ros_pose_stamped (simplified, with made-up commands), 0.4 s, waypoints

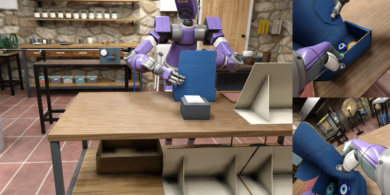R 615 -128 135, 9 92 -38, 100 -9 1, 4, tips 15 26 124, 21 45 123, 4 46 124, -12 48 121. L 478 -23 41, -12 0 -99, -96 26 11, 0, tips 16 -40 123, 20 -53 125, 4 -51 124, -13 -48 122. Base. Camera 1886 -407 416, -96 6 -29, 6 100 1
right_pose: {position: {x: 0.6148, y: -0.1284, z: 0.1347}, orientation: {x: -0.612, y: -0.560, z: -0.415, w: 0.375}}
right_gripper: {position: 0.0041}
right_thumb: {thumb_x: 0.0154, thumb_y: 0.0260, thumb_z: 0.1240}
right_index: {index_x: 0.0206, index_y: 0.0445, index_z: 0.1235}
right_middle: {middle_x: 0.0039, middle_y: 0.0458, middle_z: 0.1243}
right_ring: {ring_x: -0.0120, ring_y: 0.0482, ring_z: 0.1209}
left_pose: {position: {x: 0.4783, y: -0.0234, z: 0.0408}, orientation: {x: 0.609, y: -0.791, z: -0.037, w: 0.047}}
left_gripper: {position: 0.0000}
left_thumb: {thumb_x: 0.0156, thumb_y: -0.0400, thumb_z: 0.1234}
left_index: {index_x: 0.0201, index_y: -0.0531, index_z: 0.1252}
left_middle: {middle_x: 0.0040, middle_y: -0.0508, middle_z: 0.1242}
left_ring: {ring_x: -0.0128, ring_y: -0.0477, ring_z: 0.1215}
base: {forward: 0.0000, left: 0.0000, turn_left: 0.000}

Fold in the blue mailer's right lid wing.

right_pose: {position: {x: 0.6154, y: -0.1252, z: 0.1320}, orientation: {x: -0.609, y: -0.563, z: -0.413, w: 0.377}}
right_gripper: {position: 0.0026}
right_thumb: {thumb_x: 0.0154, thumb_y: 0.0280, thumb_z: 0.1240}
right_index: {index_x: 0.0206, index_y: 0.0452, index_z: 0.1244}
right_middle: {middle_x: 0.0039, middle_y: 0.0457, middle_z: 0.1253}
right_ring: {ring_x: -0.0127, ring_y: 0.0488, ring_z: 0.1209}
left_pose: {position: {x: 0.4779, y: -0.0230, z: 0.0354}, orientation: {x: 0.610, y: -0.790, z: -0.039, w: 0.047}}
left_gripper: {position: 0.0003}
left_thumb: {thumb_x: 0.0146, thumb_y: -0.0680, thumb_z: 0.1094}
left_index: {index_x: 0.0194, index_y: -0.0385, index_z: 0.1183}
left_middle: {middle_x: 0.0047, middle_y: -0.0448, middle_z: 0.1215}
left_ring: {ring_x: -0.0119, ring_y: -0.0427, ring_z: 0.1185}
base: {forward: 0.0000, left: -0.0001, turn_left: 0.000}
